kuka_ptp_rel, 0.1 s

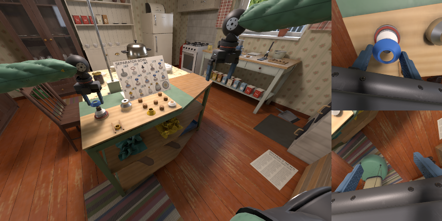R joints -15 126 23 119 123 -78 37, 602 -399 1054, 0 0 -100, 0 -100 0, 110. L joints 103 51 -99 106 -82 89 -126, 755 258 901, 0 0 -100, 0 -100 0, 59. Torso joints 488. Camera 140 -20 1262, 77 -18 -62, -23 -97 0

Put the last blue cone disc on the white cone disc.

L: PTP_REL {A1 -0.84, A2 0.10, A3 -0.21, A4 0.16, A5 -0.75, A6 -0.69, A7 0.05}
L: GRIP(53.2)
